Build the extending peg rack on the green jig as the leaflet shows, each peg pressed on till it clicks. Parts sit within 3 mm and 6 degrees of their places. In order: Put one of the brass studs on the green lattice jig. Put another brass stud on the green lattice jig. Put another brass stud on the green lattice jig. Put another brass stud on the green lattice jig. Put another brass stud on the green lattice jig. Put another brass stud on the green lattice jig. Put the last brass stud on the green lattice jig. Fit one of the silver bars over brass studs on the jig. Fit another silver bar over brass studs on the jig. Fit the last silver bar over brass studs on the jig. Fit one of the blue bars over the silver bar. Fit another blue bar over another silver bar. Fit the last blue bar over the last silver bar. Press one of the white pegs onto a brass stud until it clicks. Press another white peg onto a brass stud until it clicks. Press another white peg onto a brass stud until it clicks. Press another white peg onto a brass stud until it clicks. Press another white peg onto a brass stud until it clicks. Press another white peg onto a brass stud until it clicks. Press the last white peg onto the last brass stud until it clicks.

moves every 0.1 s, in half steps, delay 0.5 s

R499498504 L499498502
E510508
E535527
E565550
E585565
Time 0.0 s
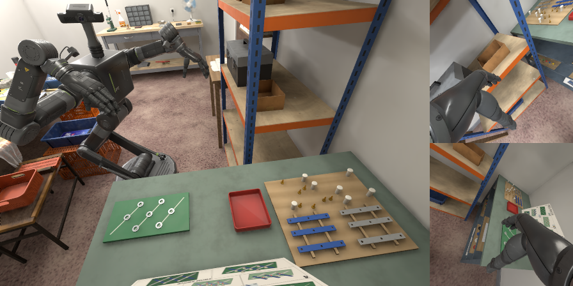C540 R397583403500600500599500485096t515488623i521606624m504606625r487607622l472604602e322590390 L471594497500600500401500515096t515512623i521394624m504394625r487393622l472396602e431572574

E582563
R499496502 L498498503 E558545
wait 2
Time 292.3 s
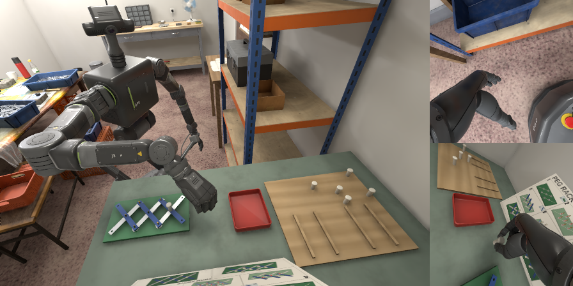C540 R483634334503600498581497441003t515533624i516559626m506544569r490541561l479540555e383582346 L442782566458584465424447463096t515512623i521394624m504394625r487393622l472396602e425654580

hold
hold
hold
hold
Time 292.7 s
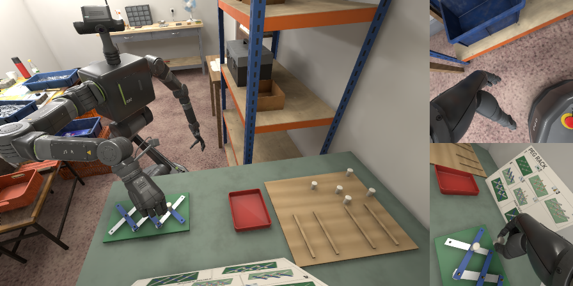C540 R450634332502600497571496430003t516533624i516559626m506544568r490541561l478540555e354582359 L445782567453584472419447475096t515512623i521394624m504394625r487393622l472396602e430654584

hold
hold
hold
R496514494
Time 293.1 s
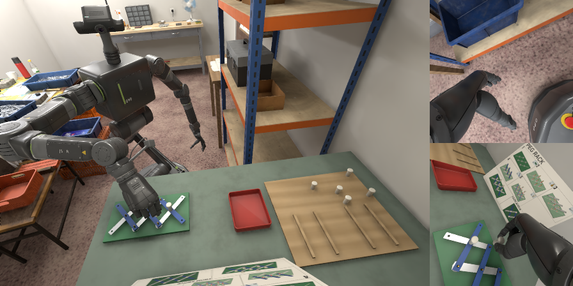C540 R448635331502600498570497429003t516533624i516559626m506544568r490541561l478540555e351582360 L445782567453584473419446476096t515512623i521394624m504394625r487393622l472396602e430654584

R493528491t502508498i501492497
R492538493t502511497i501489496m500500498r500501498l500501498
R497534497m500500497r500501497l501501498
R498528499t501511497l501501498
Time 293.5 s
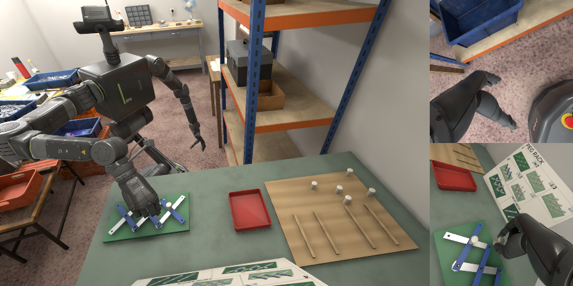C540 R448634331502600498570497429003t516533624i516559626m506544568r490541561l478540555e351582360 L445782567453584473419447476096t515512623i521394624m504394625r487393622l472396602e430654584

R500518500m500500497r500501498l500501498
R500512500r500501498
hold
hold
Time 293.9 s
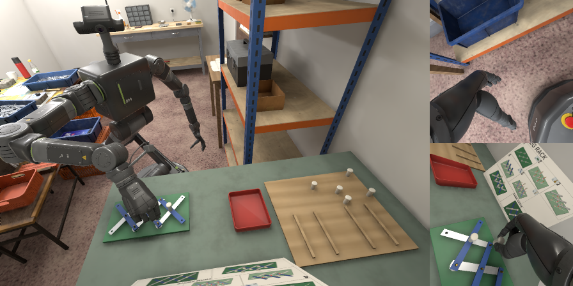C540 R447639330502600498570497429002t516534624i516558625m506544567r490542559l478541554e351584360 L445782567453584473419447476096t515512623i521394624m504394625r487393622l472396602e430654584

hold
hold
hold
hold
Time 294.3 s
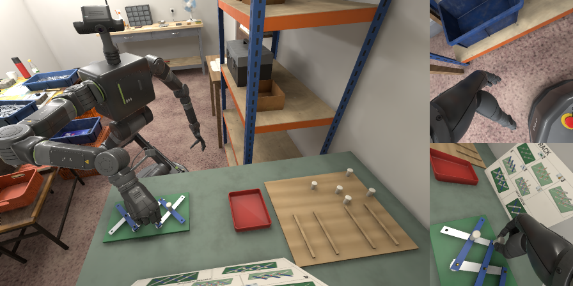C540 R447643330502600498570497429002t516534624i516558625m507544564r490543557l478542551e351585360 L445782567453584473419446476096t515512623i521394624m504394625r487393622l472396602e430654584

R502496501
hold
Rt500511496i502489496m500501499
hold
hold
R499502502
R497504501
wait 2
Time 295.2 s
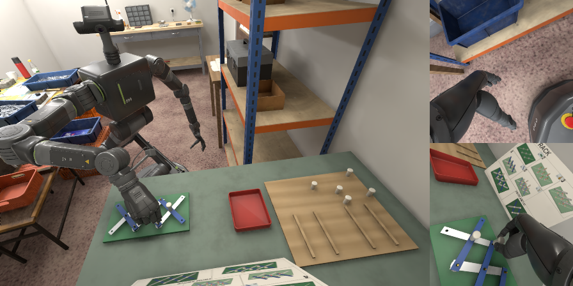C540 R447643330502600498570497429002t516534624i516558625m507545563r490543556l478542551e351585360 L445782567453584473419446476096t515512623i521394624m504394625r487393622l472396602e430654584

R500500500
hold
hold
hold
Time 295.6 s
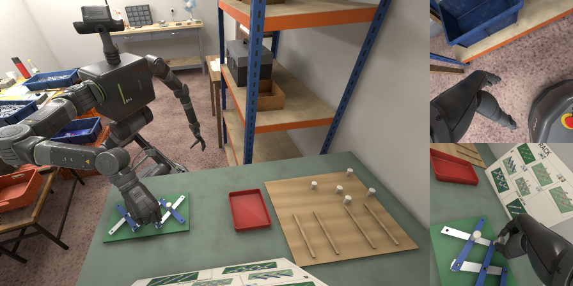C540 R447643330502600498570497429002t516534624i516558625m507545563r490543556l478542551e351585360 L445782567453584473419446476096t515512623i521394624m504394625r487393622l472396602e430654584

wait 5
R501500503
R501502503
R502504501
R500504500
R500504500
hold
hold
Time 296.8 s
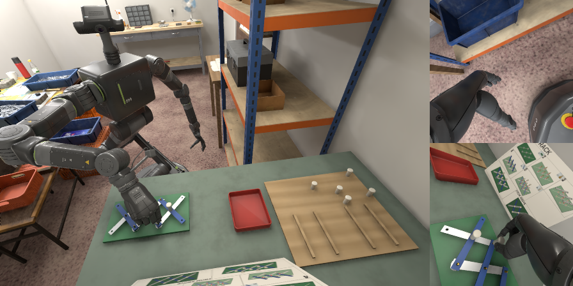C540 R447644330502600498570497429002t516534624i516558625m507545563r490543556l478542551e351586360 L445782567453584473419446476096t515512623i521394624m504394625r487393622l472396602e430654584

R501504498t501517494i503483493m500499501
Rt502524491i504477490
Ri504476489
R498506499m500500499
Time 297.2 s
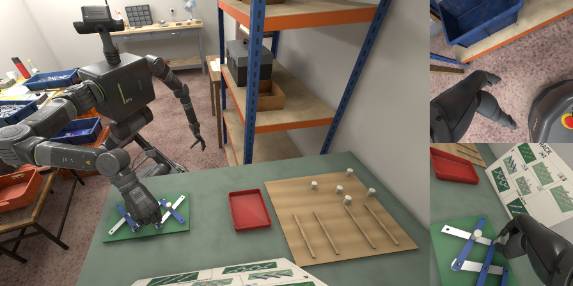C540 R447644331502600497570497429002t516534624i516558625m507545563r490543556l478542551e351586360 L445782567453584473419447476096t515512623i521394624m504394625r487393622l472396602e430654584

R498508499
R499510497
R501510498
R500510500
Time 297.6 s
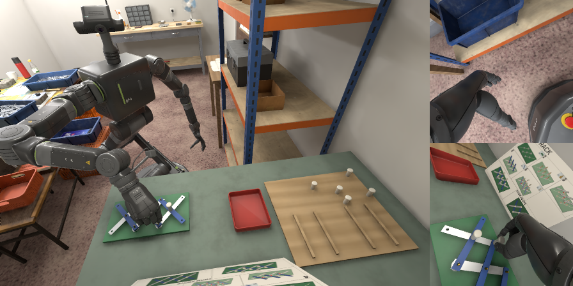C540 R447644330502600497570497429001t515535624i517557625m507545564r490543556l478542551e351586360 L445782567453584473419447476096t515512623i521394624m504394625r487393622l472396602e430654584

R498512499
R498514499
R499516497
R499518497
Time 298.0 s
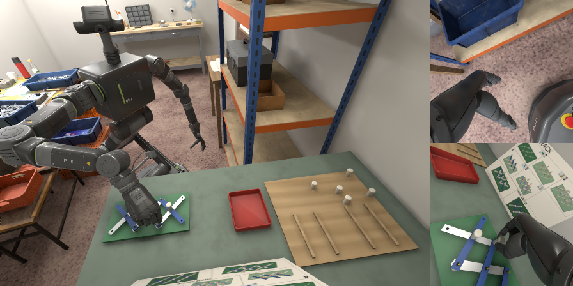C540 R447645330502600497570497429001t515535624i517557625m507545563r490543556l478542551e351586360 L445782567453584473419446476096t515512623i521394624m504394625r487393622l472396602e430654584

R499518497t504523491
R497520497
R497522497
R497524497
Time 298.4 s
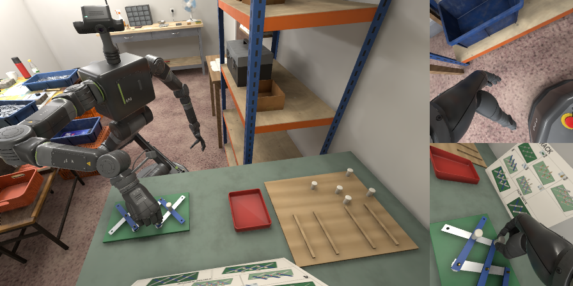C540 R447645330503600497570496429001t514535624i517557625m507545563r490543556l478542551e351586360 L445782567453584473419447476096t515512623i521394624m504394625r487393622l472396602e430654584

hold
R499516497
R498508499t505523491
R500500500
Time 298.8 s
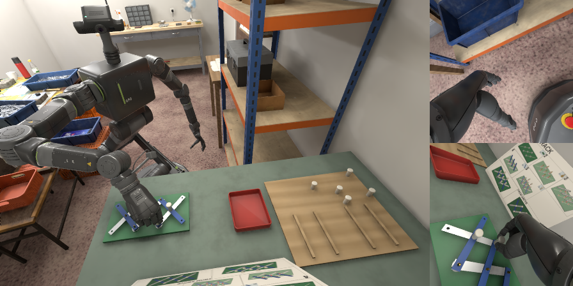C540 R447646330503600497570496429001t514535624i517557625m507545563r490543556l478542551e351587360 L445782567453584473419447476096t515512623i521394624m504394625r487393622l472396602e430654584

R500500500
R500500500
hold
hold
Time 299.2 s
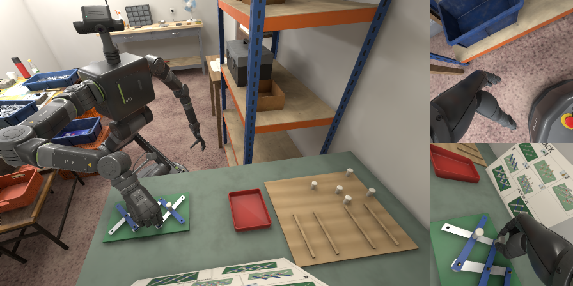C540 R447647330503600497570496429001t514535624i517557625m507545563r490543556l478542551e351587360 L445782567453584473419447476096t515512623i521394624m504394625r487393622l472396602e430654584

hold
hold
Rt504517494i502483493
Rt501505499i500495499
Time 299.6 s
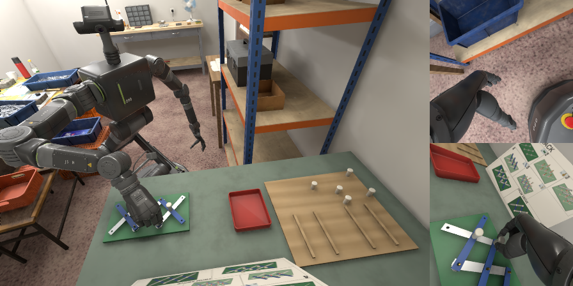C540 R447647330502600497570497429001t515535624i517557625m507545563r490543556l478542551e351587360 L445782567453584473419446476096t515512623i521394624m504394625r487393622l472396602e430654584

Rt500499500i500501500
Rt500499500i500501500
Rt500498500i500501500
Rt500498500i500502500
Rt500494500i499506500m500500502r500499502l500499501
Ri499508499m500499505l501498503
Ri499505500m500499508r500498506l501497504
Ri499502500m500499507r500500504l501499505
Rt500499500m500500506r500499503
Rm500500502r500500502l500500503
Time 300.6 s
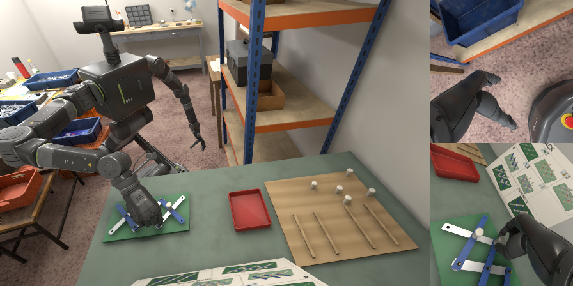C540 R447647330502600498570497429006t515532624i517561626m507545563r490543556l478542551e351587360 L445782567453584473419447476096t515512623i521394624m504394625r487393622l472396602e430654584

Rm499500502r500500502
Rr500500502l500500502
Rr500500502
hold
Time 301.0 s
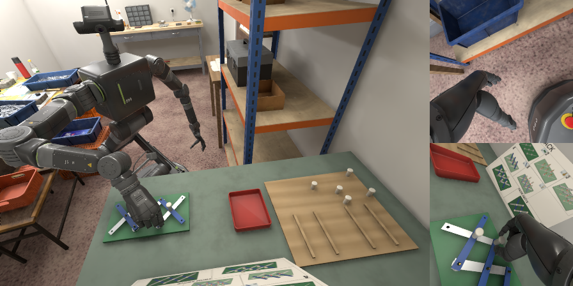C540 R447647330502600498570497429013t515527624i516567625m507543571r490541562l479539556e351587360 L445782567453584473419447476096t515512623i521394624m504394625r487393622l472396602e430654584

R500488500r500499501
R500470500r500499501
R503452497500502500500e502478501
R507440494502504501500
R512448485503508503500
R517460477505508504500
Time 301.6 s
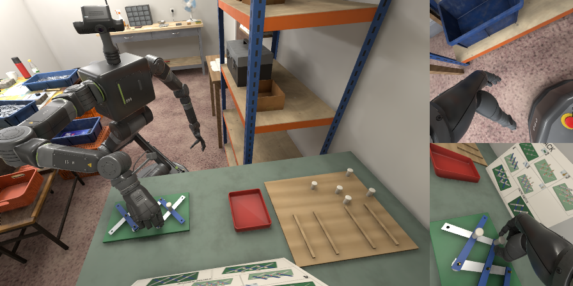C540 R447647330502600498570497429013t514527624i515567625m506543573r490541565l478539559e351587360 L445782567453584473419446476096t515512623i521394624m504394625r487393622l472396602e430654584

R517480479503506503500
hold
hold
R500498500
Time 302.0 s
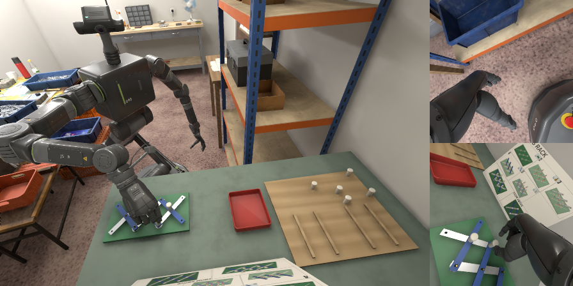C540 R447638330502600498569497428013t514527624i515567625m506543573r490540566l478539559e351584360 L445782567453584473419446476096t515512623i521394624m504394625r487393622l472396602e430654584

hold
B501500501
B506498508
B517495521
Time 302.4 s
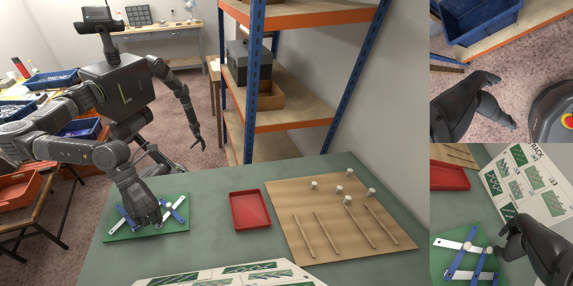C540 R450634327500600500566500425013t514527624i515567625m506543573r490540566l478539559e356582360 L445782567453584473419446476096t515512623i521394624m504394625r487393622l472396602e430654584

B528493536
B539491549
B548489559
B555487568
B560487574
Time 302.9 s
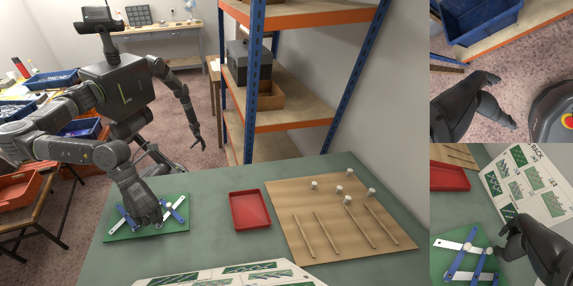C540 R451634327500600500567500426013t514527624i515567625m506543573r490540566l478539559e357582359 L445782567453584472419447475096t515512623i521394624m504394625r487393622l472396602e430654584

B561487576
B562487577
B558488573
B554489568
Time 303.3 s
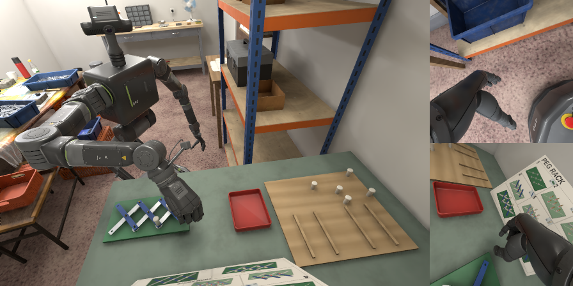C540 R478634327500600500575500433013t514527624i515567625m506543573r490540566l478539559e387582348 L446782565456584467422447467096t515512623i521394624m504394625r487393622l472396602e429654580

B547489560
B538491549
B528493535
B516496520
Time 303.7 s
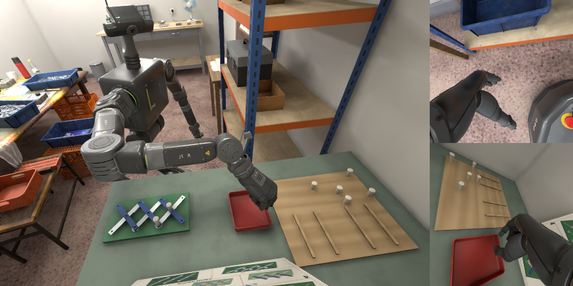C540 R537635339500600500588500453013t514527624i515567625m506543573r490540566l478539559e437582338 L449782563465584458433447449096t515512623i521394624m504394625r487393622l472396602e428654574

hold
hold
hold
hold
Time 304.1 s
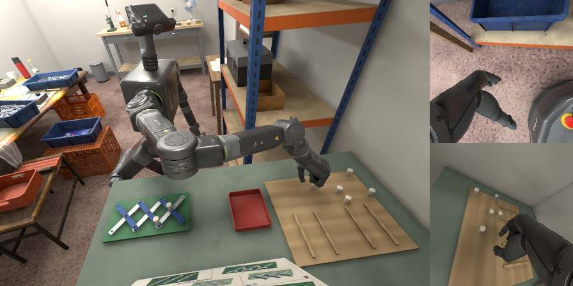C540 R574635355500600500595500468013t514527624i515567625m506543573r490540566l478539559e479582338 L451782561472584453442446439096t515512623i521394624m504394625r487393622l472396602e429654569

hold
hold
hold
hold
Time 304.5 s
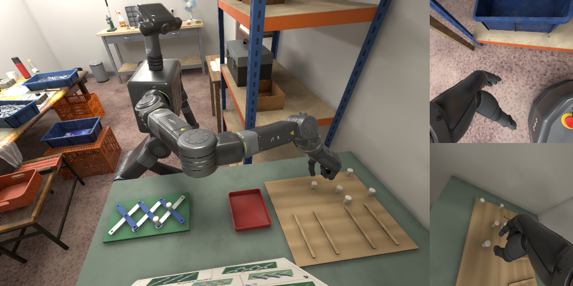C540 R585635361500600500596500473013t514527624i515567625m506543573r490540566l478539559e487582339 L451782561475584452445446436096t515512623i521394624m504394625r487393622l472396602e429654568

R500518507
R504540512
R503556515500498500500
R503556508
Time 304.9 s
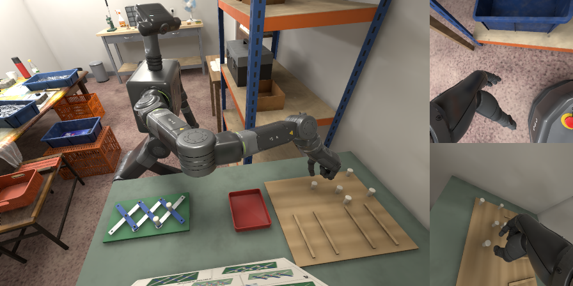C540 R584635361500600500596500473013t514527624i515567625m506543573r490540566l478539559e487582339 L451782561475584452445446436096t515512623i521394624m504394625r487393622l472396602e429654568

R501548504
R501540502
R500530500
R500522500
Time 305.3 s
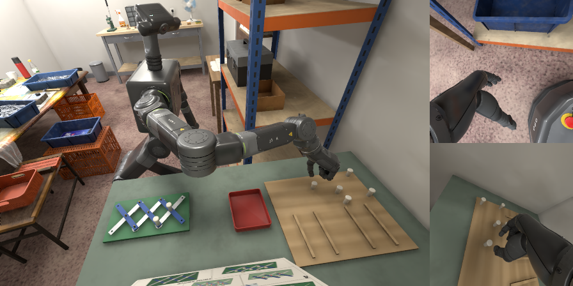C540 R584638362500600500596500473013t514527624i515567625m506543573r490540566l478539559e488583339 L451782561475584452445447436096t515512623i521394624m504394625r487393622l472396602e429654568

R500512500
hold
hold
hold
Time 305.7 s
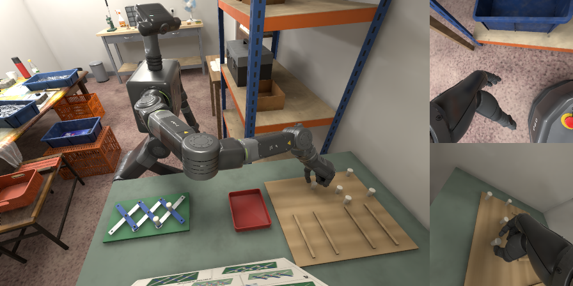C540 R585646363500600500596500474013t514527624i515567625m506543573r490540566l478539559e489587340 L451782561475584452445446436096t515512623i521394624m504394625r487393622l472396602e429654568

Rt501504500i500495500
hold
Ri500495500
Rt500503500i500495500
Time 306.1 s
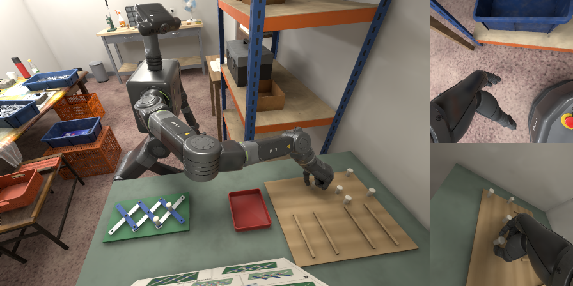C540 R585650363500600500596500474013t514527624i515567625m506543573r490540566l478539559e489588340 L451782561475584452445446436096t515512623i521394624m504394625r487393622l472396602e429654568

Rt500503500i500495500
Rt500503500i501494500
Rt500503500i501494500
Rt500502500i500496499
Rt500504499i500496498m500500498r500501498l501500498
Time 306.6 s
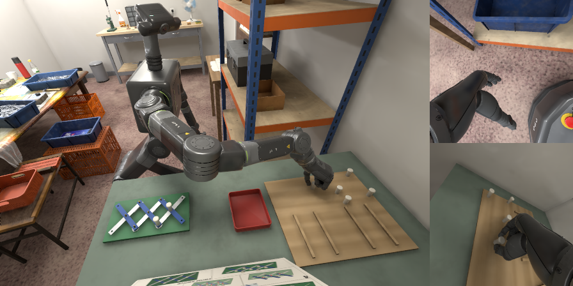C540 R585650363500600500596500474007t515531624i516562626m506543573r490540566l478539559e489588340 L451782561475584452445446436096t515512623i521394624m504394625r487393622l472396602e429654568

Rm501500497r500500497
R500496500r500500497l501500497
R500490500m500500497r500500497
R500482500
